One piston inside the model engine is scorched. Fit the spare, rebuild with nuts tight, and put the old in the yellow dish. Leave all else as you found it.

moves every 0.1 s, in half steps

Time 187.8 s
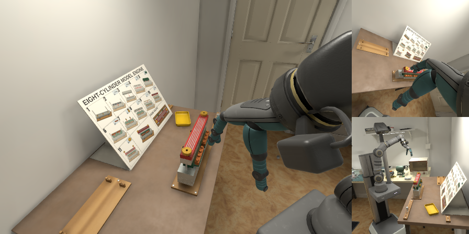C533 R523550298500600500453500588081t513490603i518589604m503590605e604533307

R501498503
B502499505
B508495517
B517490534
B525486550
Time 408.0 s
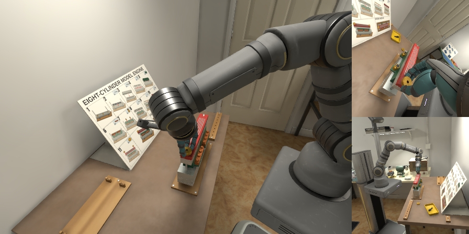C533 R509589344499600499550501587021t512522604i520555605m505556605e569517339

R502498504500614496500t500504500i500498500m500499500
R501498503499566497500t500499500i500501500m500501500
Rt501499500i500502500m500501500
R501500503500510500500t501499500i500503500m500502500
R501500503t501498500i500503500m500502500
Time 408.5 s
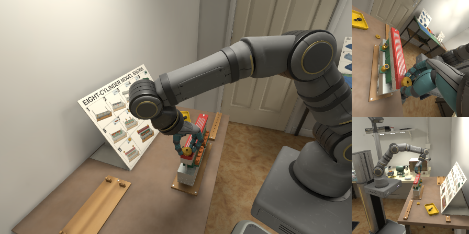C533 R509588344500600500590500543026t512519605i520557605m505558606e562523340

Rt501495500i500506500m500505500
hold
Rt500498500
R502498501500490500500
R502498501500446500500
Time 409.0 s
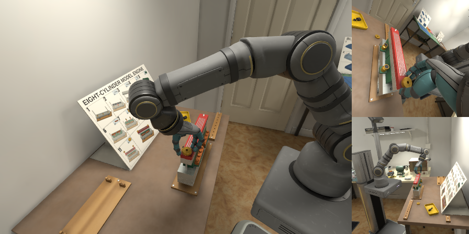C533 R509589344500600500591500542035t513515605i520563606m505563606e562523340

R502498501500400500500
R502498501500362500500
R501498503500344500500
R501498503500336500500
R502498501500334500500
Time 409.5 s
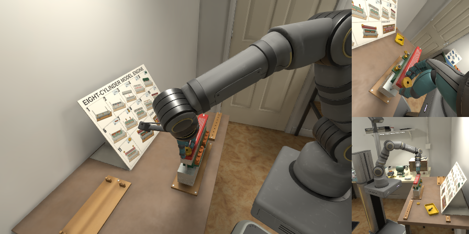C533 R509589344500600499531501595035t512515605i520563606m505563606e574514338

R502498501502334501500
R503498499502336501500
R503498502502342501500
R504500500502350501500
R503498502502368501500
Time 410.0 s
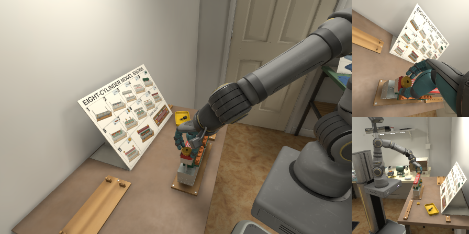C533 R509589344501600499431501572035t512515605i520563606m505563606e598506336

R501496503501390503500
R497496505498406503500
R497496505498416503500
R497496505498418503500
R499496506501418503500
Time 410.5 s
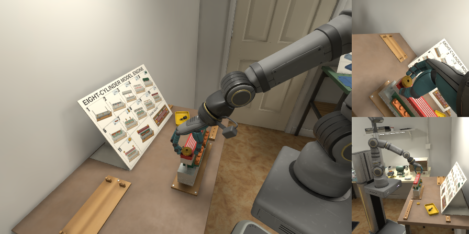C533 R509589344501600499401502515035t512515605i520563606m505563605e605506337

R497498505501418503500
R496498502501416503500
R495496501499398502500
R497496501499374502500
R497496501498352503500
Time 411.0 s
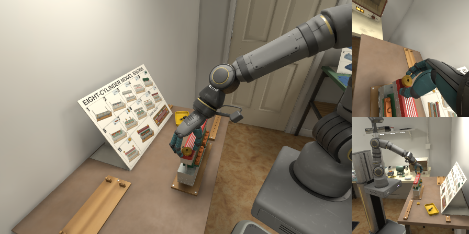C533 R510589344502600501407502463035t512515605i520563606m505563605e598506340

R497496501497340505500
R497498501496334502500e366544511
R499500502497334501500
R501502503498332499500
R502502504498334499500t500503500i500498500m500498500
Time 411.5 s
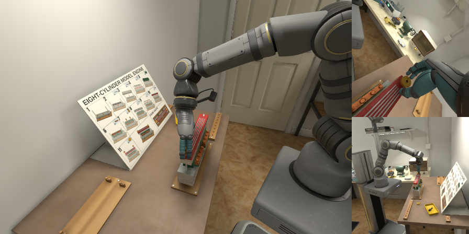C533 R509588344499600501486501401035t512515605i520563606m505563605e574514342

R502500504499334497500t500507500i500494500m500495500
R502500504499336497500m500495500e422562487
R501500503499370497500t500506500i500494500m500495500
R502500501499418497500t500502499i499499499m500499499
Rt500508498i499496499m500497499
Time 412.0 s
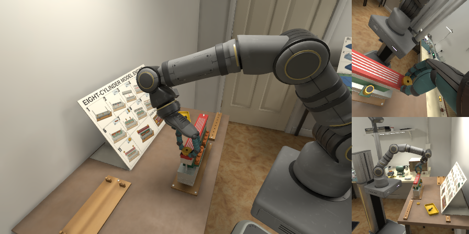C533 R509589344499600500577500437024t513521605i521557606m505558606e560524341

Rt501515495i499493498m500493497
Rt501520493i499490497m500491496
R502498501500498500500m500491497
Rt501519494
R502496501500500500500
R502498501500534500500
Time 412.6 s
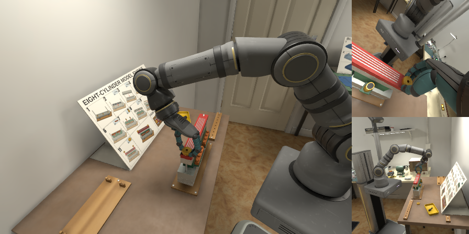C533 R509589344500600500584500445021t513523604i520556605m505557605e560525341

R501498503500582500500
R501498503500626500500
R501498503500652500500
R501496503500662500500
R501496503499664502500
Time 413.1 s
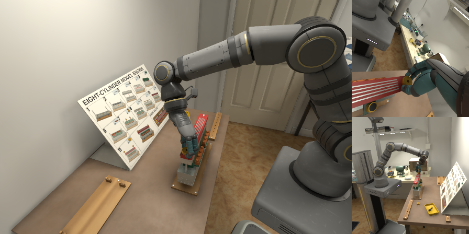C533 R509589344500600501526501403021t512523604i521556605m505557605e569518343

R501496503497664501500
R501498503497666501500
R501498503498666499500
R501498503500666500500
R500498504499648502500
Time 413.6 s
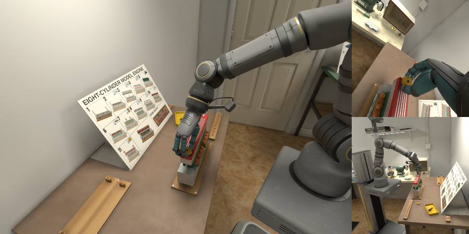C533 R509589344501600501426502433021t513523604i521556605m505557605e592507340

R500498504499624502500
R500498504501602503500
R498498503501590503500
R498496503501584503500
R498498503501580503500i498490498m499490496
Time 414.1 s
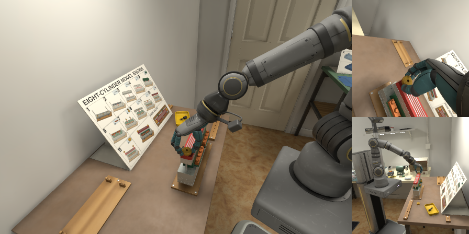C533 R509589344501600500400501500021t513524604i521557605m505558605e604506338

R498498503501580503500
R498498503501580503500
R497498505501594503500
R499498506502616501500
R499496506502636501500
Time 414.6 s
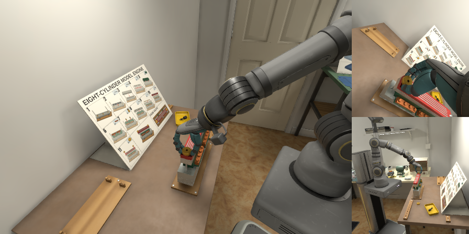C533 R509589344501600499412501547020t513524604i521557605m505557605e602506336

R498496508503652502500
R499496506503660502500
R499496506503666502500e370540504
R501498505502666501500
R501498505503666499500m500493497
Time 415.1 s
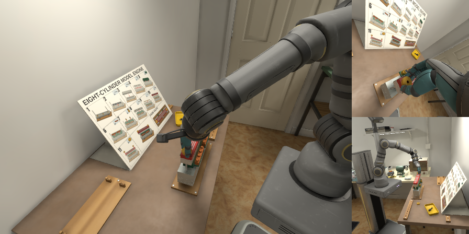C533 R509589344500600499504501600021t513522605i520555605m505556604e581511338

R502498504501666498500
R502498504501666498500t501521493i499493498m500493498
R502498504501644498500
R502498504499598497500
R503496502499552497500
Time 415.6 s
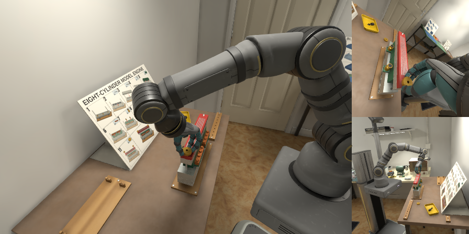C533 R509589344499600501586500551021t511522604i520555605m505556605e563522339

hold
hold
R503498502
Rt504521493m500492497
Rt502512497i499496499m500495498
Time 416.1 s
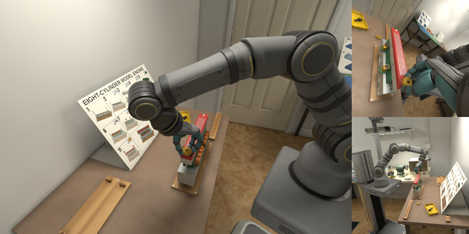C533 R509589344500600501590500543021t511522604i520555605m505556605e562523339

Rt500501500i500499500m500499500
Rt500499500i500501500m500501500
Rt500499500i500502500m500502500
Rt500500499i500503500m500503500
Rt500499500i500503500m500503500
Rt501495500i500506500m500506500
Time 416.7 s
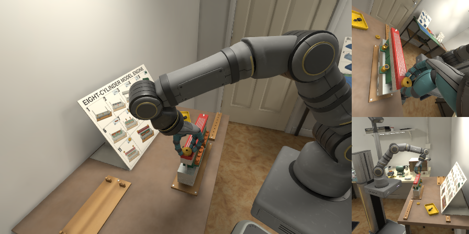C533 R509589344500600500590500543027t511519605i520558605m505559605e562523339

Rt502495500i500506500m500504500
Rt502497500
Rm501501500
R501490503500498500500
R501470503500496500500
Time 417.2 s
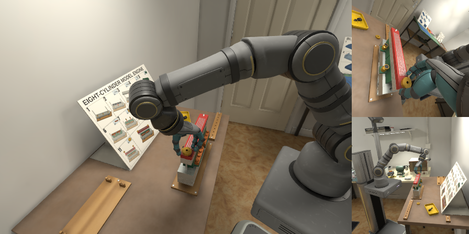C533 R509588344500600500590500543037t513514605i520564605m506564605e562523339

R503452511500476500500
R508442533500444500500
R516450563500408500500
R525466596500384500500
R532482619500370500500m500501500
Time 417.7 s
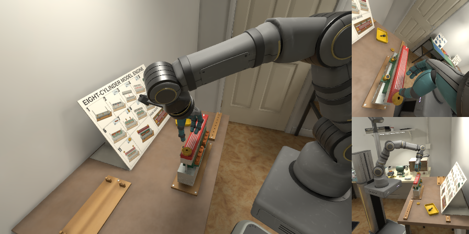C533 R511580354500600499561501579037t513514605i520564605m506564605e571516339

R536492632502364501500
R539496639503362499500i500501500
R540498642503360499500
R538498636503366499500
R536498624502376501500
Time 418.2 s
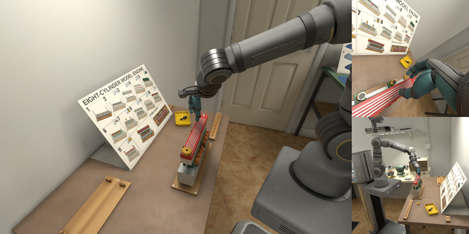C533 R518579379501600499476502597038t513514605i520565605m506565605e597506339

R532498612501388503500
R528498602501400503500t500499500
R525496596502410504500
R521496591502418504500
R521496587502420504500
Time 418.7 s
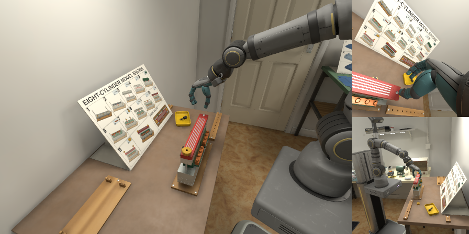C533 R524580397502600498423502563038t512514605i520565605m506565605e605506340

R521500587502418504500
R519502586502414504500
R517506585502410504500i500501500m500501500
R515520581503396506500
R514542575501382505500
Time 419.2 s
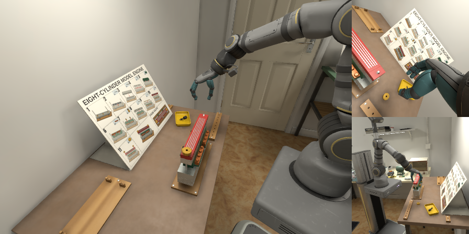C533 R528581413502600499400502509039t512514605i520565605m506565605e593508349

R511574560501368505500
R508600542500362504500
R506622522500360504500
R504634509498362503500
R502636501498366503500
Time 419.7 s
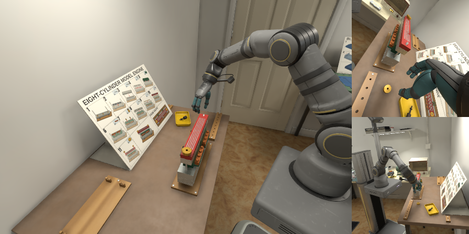C533 R529599419501600501425501434039t512514605i520565605m506566605e576524372

R501630498497374501500
R501610498499394502500
R502586501500418500500
R500554500500448500500
hold
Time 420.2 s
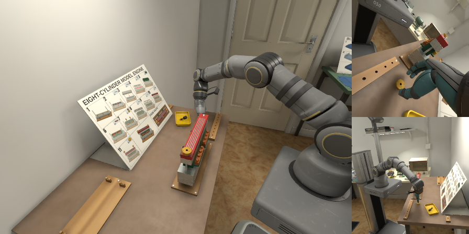C533 R529620419500600500485500401039t512514605i520565605m506566605e567545383

hold
R500502500
hold
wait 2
R500514500
R500528500
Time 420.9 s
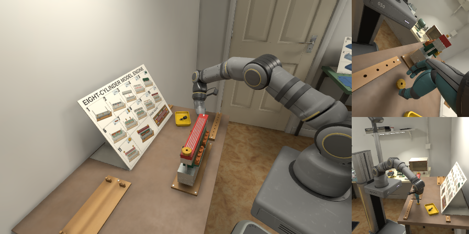C533 R529621419500600500488500401039t512514605i520565605m506566605e567546383

R500540500500498500500
R500540500
R500530500
hold
hold
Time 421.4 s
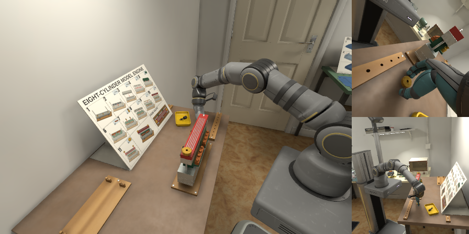C533 R529628419500600500489500401039t512514605i520565605m506566605e566550385

Rt500503500i500497500m500497500
Rt500509500i500492500m500491500
Rt500504500i500496500m500496500
Rt501506499i499497500m500497499
Rt501512497i499495499m499495498
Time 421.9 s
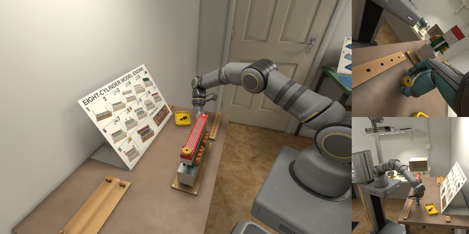C533 R529628419500600500489500401028t513520605i520560605m506560605e566550385

Rt501517495i499492498m499492497
Rt501514496
Ri499492498m500493498
R500496500
R500478500
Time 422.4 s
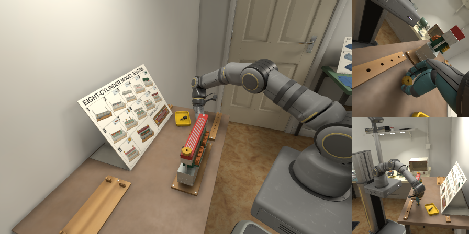C533 R529628419500600500489500401021t513524604i520558605m505558604e566550385

R501454498500498500500
R500420496500492500500e501464482
R501394491500484500500e503456476
R502372489500478500500e504452474
R500362488500476500500
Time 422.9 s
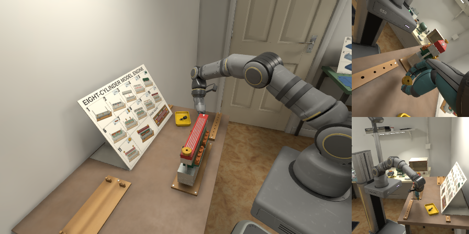C533 R529613418500600500495500400021t513524604i520558605m505558604e566543381

R501356487500474500500
R500358481500474500500
R500372456498472499500
R498394429498472499500
R497430398498472499500
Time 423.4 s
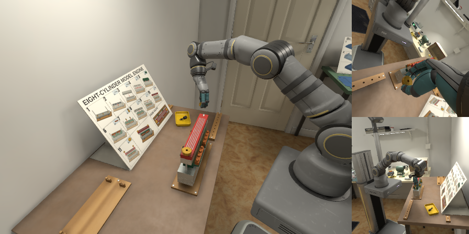C533 R529590414500600500511500401021t513524604i520558605m505558604e568534376

R497462387498474499500
R500494402500480500500
R499514430500486500500
R499520462
hold
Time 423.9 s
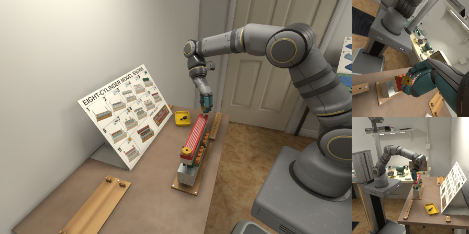C533 R528585396500600501525501403021t513524604i520558605m505558604e571523365

hold
hold
hold
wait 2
R502502501500476500500
R502504501500454500500
